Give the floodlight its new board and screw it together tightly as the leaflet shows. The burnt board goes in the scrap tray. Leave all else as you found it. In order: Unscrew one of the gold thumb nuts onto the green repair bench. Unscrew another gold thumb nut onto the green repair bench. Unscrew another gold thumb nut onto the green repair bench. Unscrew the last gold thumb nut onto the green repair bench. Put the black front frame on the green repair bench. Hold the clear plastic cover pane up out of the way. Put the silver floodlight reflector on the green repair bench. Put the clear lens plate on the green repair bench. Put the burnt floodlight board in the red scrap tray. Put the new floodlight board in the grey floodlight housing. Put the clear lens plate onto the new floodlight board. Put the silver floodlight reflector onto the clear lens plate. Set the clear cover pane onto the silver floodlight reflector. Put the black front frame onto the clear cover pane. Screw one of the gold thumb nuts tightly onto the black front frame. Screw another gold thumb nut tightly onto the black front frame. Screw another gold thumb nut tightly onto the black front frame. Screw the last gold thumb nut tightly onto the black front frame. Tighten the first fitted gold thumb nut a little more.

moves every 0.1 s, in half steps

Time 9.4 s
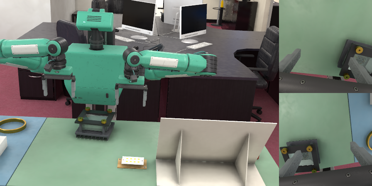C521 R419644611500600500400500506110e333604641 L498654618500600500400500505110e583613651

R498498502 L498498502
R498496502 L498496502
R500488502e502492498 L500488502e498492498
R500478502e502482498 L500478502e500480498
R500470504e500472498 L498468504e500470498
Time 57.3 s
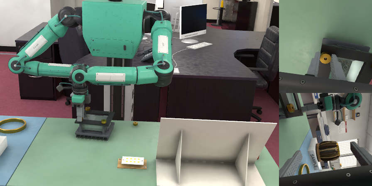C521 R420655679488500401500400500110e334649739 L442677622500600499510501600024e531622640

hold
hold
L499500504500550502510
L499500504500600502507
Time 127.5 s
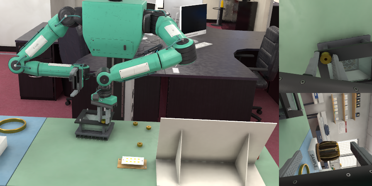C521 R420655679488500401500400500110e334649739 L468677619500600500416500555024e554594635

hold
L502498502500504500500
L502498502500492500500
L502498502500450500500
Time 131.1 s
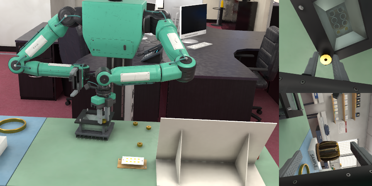C521 R419655679488500401500400500110e334649739 L468677619501600500574500567032e557615641

L502498502500620502500
L502498502498620500500e496470488
L502498502498620500500
L502498502500620500500
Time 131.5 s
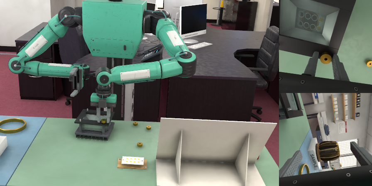C521 R420655679488500401500400500110e334649739 L468677619500600500600500495032e557609639

L502498502500620500500
L502498502500620502500
L502498502500620502500
L502498502500618500500
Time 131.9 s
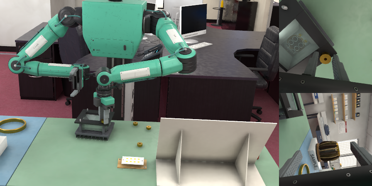C521 R420655679488500401500400500110e334649739 L469677619500600500549500413032e557605637

L500498502498620500500e495476493
L500498502500618502500
L500498502500620502500
L502498502500620500500
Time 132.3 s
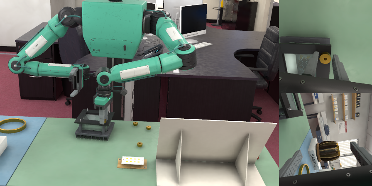C521 R419655679488500401500400500110e334649739 L468677619500600500463500407032e556600636

L503498504500620500500
L500498502500620500500
L500498502500620500500
L502498502500620500500e491480495
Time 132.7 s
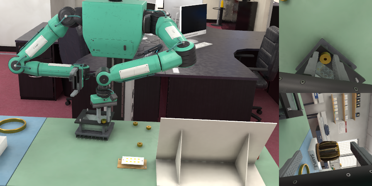C521 R420655679488500401500400500110e334649739 L468677619500600500404500471032e555597635

L502498502500620502500
L502498502500620502500
L502500502500610500469
L502498502498570500500
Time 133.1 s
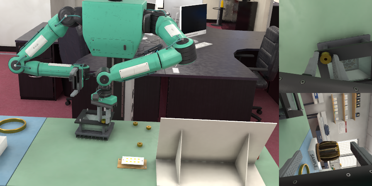C521 R420655679488500401500400500110e334648739 L468677619500600500412500547031e554594635

hold
L502498502500504500500
L502498502500492500500
L502498502500450500500
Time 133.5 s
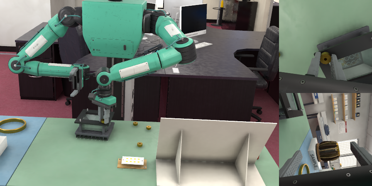C521 R419655679488500401500400500110e334648739 L468677619500600500422500562023e554593635

L500498502500404500500
L500498502500384500500e502510502
L500498502500380500500
L502498502500380500500
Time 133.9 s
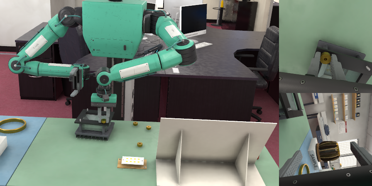C521 R420655679488500401500400500110e334649739 L468677619500600500401500488023e555596635

L502498502502380500500
L502498502502380500500
L502498502500382500500
L502498502500380500500
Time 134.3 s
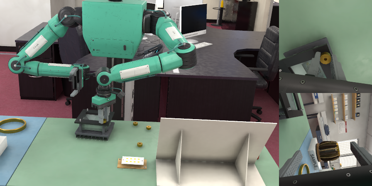C521 R419655679488500401500400500110e334649739 L468677619500600500448500415023e556600636

L502496502502380500500e498512502
L502498502502378500500
L502498502500380498500
L502498502502380498500
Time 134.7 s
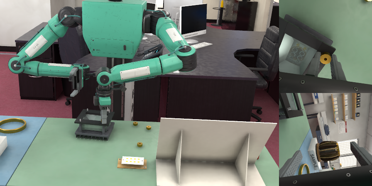C521 R419655679488500401500400500110e334649739 L468677619500600500534500406023e557603637

L500498502502382500500
L500496502500380500500
L500496502500380500500
L501496504500382500500
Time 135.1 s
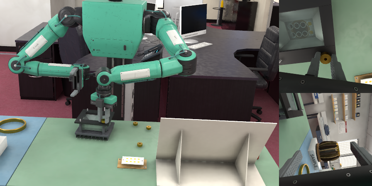C521 R420655679488500401500400500110e334649739 L468677619500600500595500468023e557608639

L501496504500382500500e501518506
L501496504502380500500
L501496504502380500500
L501496504500380500500
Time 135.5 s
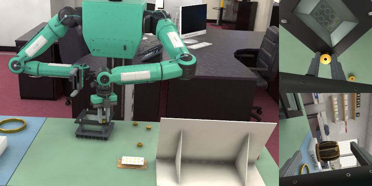C521 R420655679488500401500400500110e334649739 L469677619500600500584500554023e557613640

L499496504500388500500
L498496502502430500500
hold
hold
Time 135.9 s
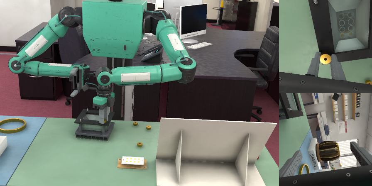C521 R420655679488500401500400500110e334649739 L469677619500600500545500590023e557617642

L498496502500500500500
hold
hold
L498496502500552500510
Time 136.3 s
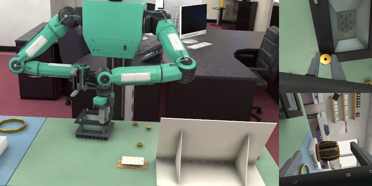C521 R420655679488500401500400500110e334649739 L469677619500600500544500590023e557617642

L500496502500602500508
L500498502500620500500e498468488
L502500502500620502500
L502498502500620502500
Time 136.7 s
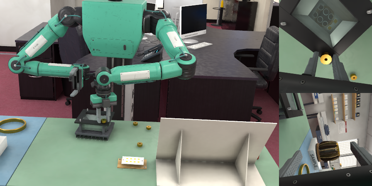C521 R419655679488500401500400500110e334648739 L468677619500600500592500540031e557612640

L502498502498620500500
L503498504498620500500
L502498502500620500500
L500498502500620500500
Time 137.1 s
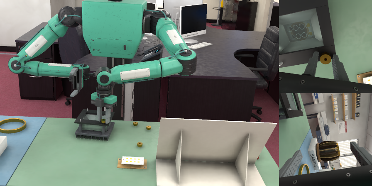C521 R420655679488500401500400500110e334648739 L468677619500600500582500443031e557607638

L500498502500618502500
L502498502500618502500e497474492
L502498502500620500500
L502498502500620500500
